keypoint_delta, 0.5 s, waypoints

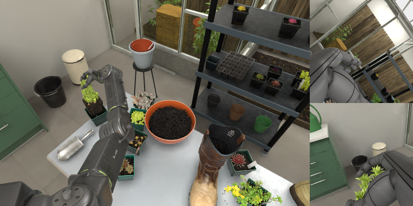R -355 646 718, -75 63 -21, -27 0 96, 48, tips 13 11 104, 19 65 105, 1 79 105, -11 69 102, -23 71 91. L -515 280 490, 99 -8 12, 11 -12 -99, 81, tips 13 10 103, 18 -89 104, 3 -89 105, -11 -90 102, -24 -88 86. Camera 1672, -1 74 67, 100 1 0

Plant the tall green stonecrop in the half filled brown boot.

R500448500496499515504499486t503523496i497489498m504483498r501500500l500500500 L500447499500500500500500500
